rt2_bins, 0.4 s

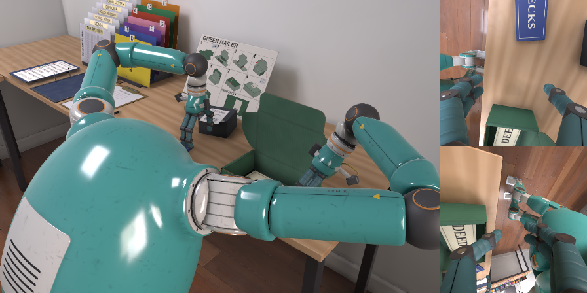R 340 -239 904, -37 37 -85, -92 -28 28, 36, tips 0 -27 146, 12 26 146, -12 26 146. L 432 190 876, 1 0 -100, 99 13 1, 102, tips 0 60 145, 12 -59 147, -12 -59 147. Base. Camera -345 -609 1487, 64 58 -51, 67 -74 0

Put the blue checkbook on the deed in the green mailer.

0 128 128 128 128 128 128 182 128 128 128 128 128 128 128 128 128 136 213 127 130 128 145 48 128 128 128 128 128 128 128 128 128 128 128 128
